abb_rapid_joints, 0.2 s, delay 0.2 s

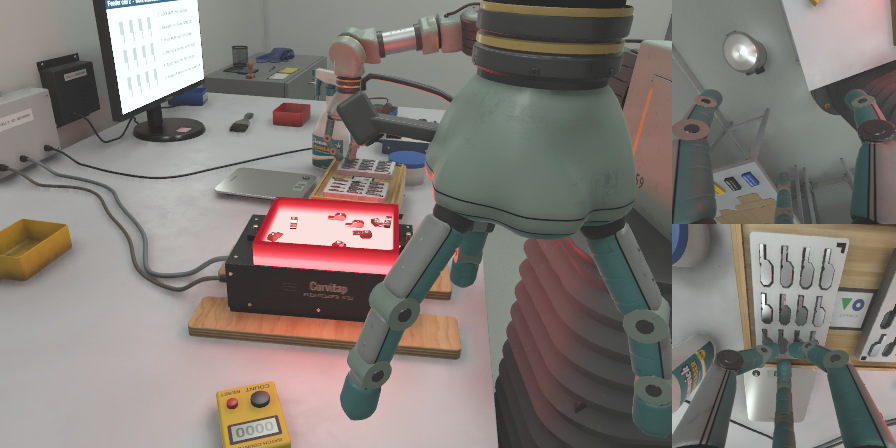R joints 109 63 -124 67 -102 92 98, 503 -556 110, 0 1 -100, 58 81 1, 13, tips 0 -15 147, 13 7 147, -12 7 147. L joints 135 65 -110 105 -117 135 -101, 399 389 327, 0 0 -100, 0 -100 0, 142, tips 0 82 147, 71 -41 147, -71 -41 147. Torso joints 311. Base. Camera 477 626 517, 4 -89 -45, -100 -5 2
T_ROB_R: MoveAbsJ [108.9,62.6,-124.4,66.8,-101.7,92.3,98.0], vmax, fine, tool0;
T_ROB_R: g_MoveTo 13.4;
T_ROB_R: Set_thumb [0.0,-14.7,146.8];
T_ROB_R: Set_index [12.9,7.5,146.6];
T_ROB_R: Set_middle [-12.5,7.4,146.8];
T_ROB_L: MoveAbsJ [135.5,65.1,-110.1,104.6,-116.7,134.7,-100.5], vmax, fine, tool0;
T_ROB_L: g_MoveTo 142.1;
T_ROB_L: Set_thumb [0.0,82.0,146.6];
T_ROB_L: Set_index [71.1,-41.1,146.5];
T_ROB_L: Set_middle [-71.1,-41.0,146.5];
Set_torso [310.5];
Set_base [0.0,0.0,0.0];

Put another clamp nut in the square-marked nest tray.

T_ROB_R: MoveAbsJ [112.5,62.8,-125.0,69.5,-102.8,95.6,94.0], vmax, fine, tool0;
T_ROB_R: g_MoveTo 17.9;
T_ROB_R: Set_thumb [0.0,-16.9,146.7];
T_ROB_R: Set_index [14.4,8.4,146.8];
T_ROB_R: Set_middle [-14.6,8.3,146.7];
Set_base [0.1,0.0,0.0];
